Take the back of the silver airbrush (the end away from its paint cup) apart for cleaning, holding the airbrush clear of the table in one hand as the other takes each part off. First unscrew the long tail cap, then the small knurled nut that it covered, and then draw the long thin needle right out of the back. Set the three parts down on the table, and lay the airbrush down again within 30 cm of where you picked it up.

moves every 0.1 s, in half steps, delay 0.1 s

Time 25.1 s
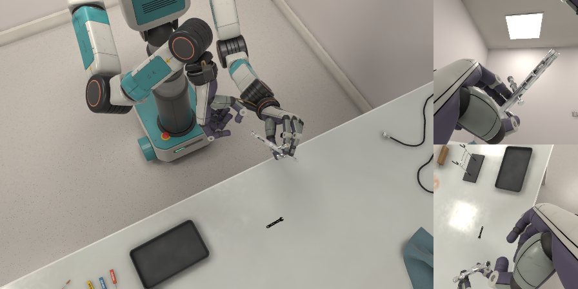C563 R509694358581554475441569459010t518527604i517568605m506537587r491531578l481532571e429708392 L535712352500514401443582512022t514470622i523434622m506434623r492471564l483469556e507763473

R512506498506502501500 L500498502498500500500e494500499
R502500500
hold
hold
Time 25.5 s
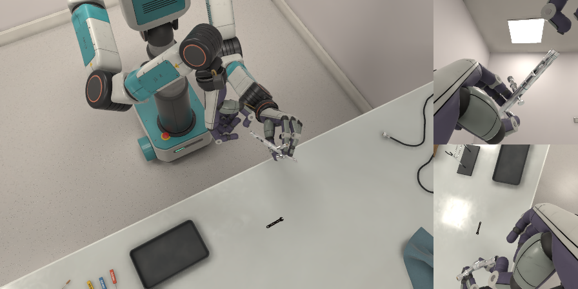C563 R512696357580556477440571463010t518527604i517568605m506537587r491531578l481532571e430704392 L535712352500512401443582510022t514470622i523434622m506434623r492471564l483469556e504763472

R501500504
R503500506498502498500
R505500507496504498500
R503500504496504499500 Lt504476490
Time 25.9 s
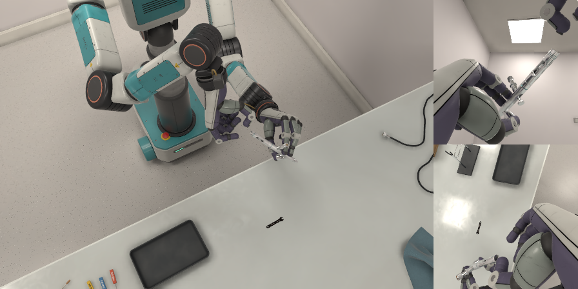C563 R513696357580555476440571463010t518527604i517568605m506537587r491531578l481532571e430705392 L535712352500512401443582510022t514470622i523434622m506434623r492471564l483469556e504763472

R503502506496504499500
R503500506496504498500
hold
hold
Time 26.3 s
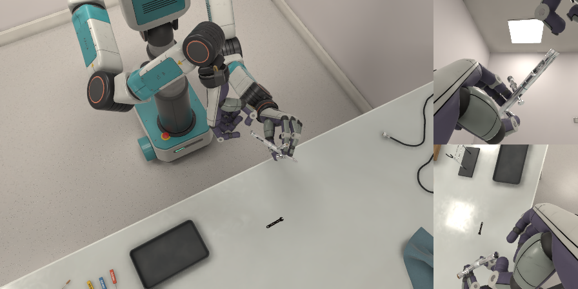C563 R514697358580553472440571463010t518527604i517568605m506537587r491531578l481532571e431706392 L535712352500512401443582510022t515470622i523434622m506434623r492471564l483469556e504763472

hold
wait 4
R504500501i500501500e498494498
R508504499e496490498
R510508497e498490498
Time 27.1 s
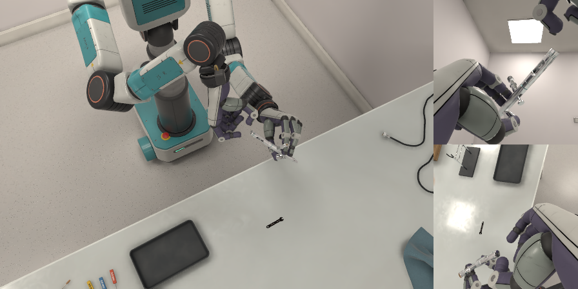C563 R514697358580553472440571463010t518527604i518568605m506537587r491531578l481532571e431705392 L535712352500512401443582510022t515470622i523434622m506434623r492471564l483469556e504764472

R513508496500502500500e500490498
R515508496
R515508496498500500500
R512508498
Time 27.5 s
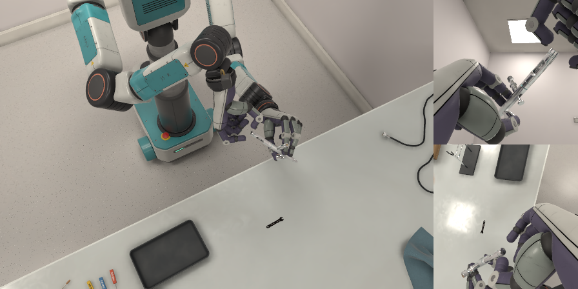C563 R517699357580553471440571463010t518527604i518569605m506537587r491531578l481532571e431703392 L535712352500512401443582510022t515470622i523434622m506434623r492471564l483469556e504764472

R510506499
hold
hold
R498498500
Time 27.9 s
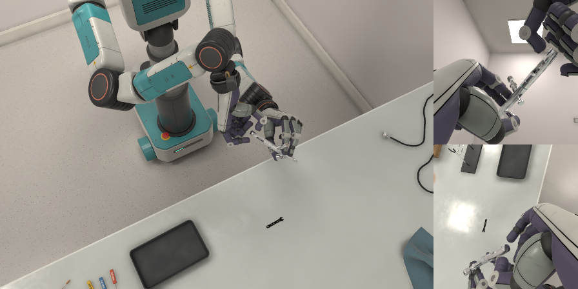C563 R519700357580553471440571463010t518527604i518569605m506537587r491531578l481532571e433704393 L535712352500512401443582510022t515470622i523434622m506434623r492471564l483469556e505764472

hold
Rt500502500i500498500
R502498500501500504500t500505500i501495500
R502496498505498507500e504476499
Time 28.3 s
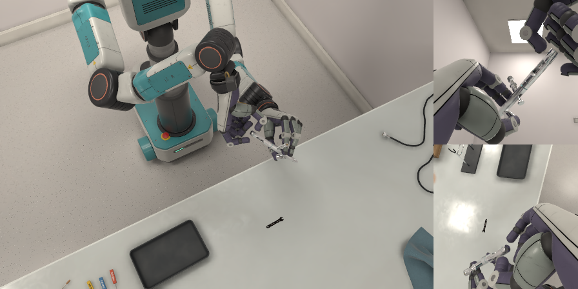C563 R519700356580553471439570463009t518528604i518568605m506537587r491531578l481532571e432704393 L535712352500512401443582510022t515470622i523434622m506434623r492471564l483469556e505764472

R502496500i501495499
Ri500495499
Rt500501500i500495499
Rt500502500i500495499
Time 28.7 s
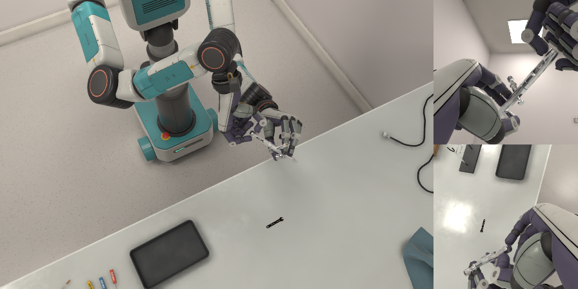C563 R519700356578556473438570464001t518532604i519561604m506537587r491531578l481532571e433701392 L535712352500512401443582510022t515470622i523434622m506434623r492471564l483469556e504763472

Rt500503500i501495499 Lt505477490
Rt500504500i501495499
Rt500502499i500497499l501500500
Rt501509495i502492495m500498496r500499497l501500497
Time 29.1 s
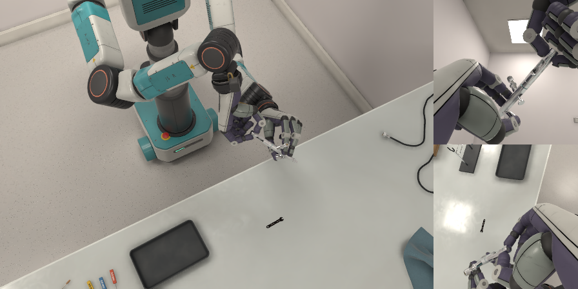C563 R520700356578556473438570464000t517534605i519557604m506537587r491531578l481532571e433701392 L535712352500512401443582510022t515471622i523434622m506434623r492471564l483469556e504763472

Rt502515490i503486489r500499496l502499496
Rt502517489i503485487m500498496r500499496
Rt502518489i503483487m500498496r500499496l502500496
Rt502518488m500498496r500499496l502500496
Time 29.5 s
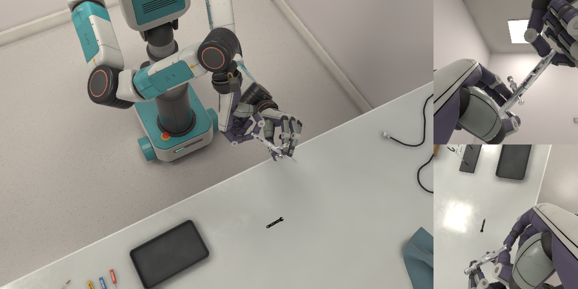C563 R520700356579556473438570464000t518536604i520556603m506534583r492530575l483531567e433701392 L535712351500512401443582510022t515471622i523434622m506435623r492471564l483469556e504763472

Rm500499496r500499496l501499496
R498500500500500502500m500499496r500499496l501499496
Rm500499496r500499496l500499496
Rm500499496r500499496
